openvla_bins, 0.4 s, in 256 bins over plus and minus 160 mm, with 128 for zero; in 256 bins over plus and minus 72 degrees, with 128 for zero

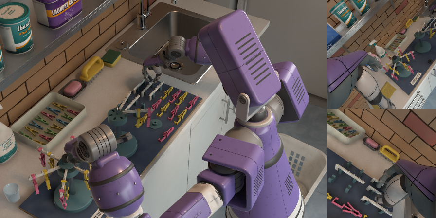R -48 -125 2124, -1 73 68, -87 -34 35, 14, tips 15 32 124, 23 62 125, 6 62 125, -10 40 66. L -204 156 1339, -1 73 68, 62 54 -57, 90, tips 15 6 124, 23 -99 125, 6 -99 125, -10 -40 66. Base. Camera 1477, 1 -73 -68

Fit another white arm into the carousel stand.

136 136 160 128 129 129 48 128 126 129 128 129 129 128 129 129 128 128 129 128 128 128 128 128 128 239 128 128 128 128 128 128 128 128 128 128 128 128 128 128 128
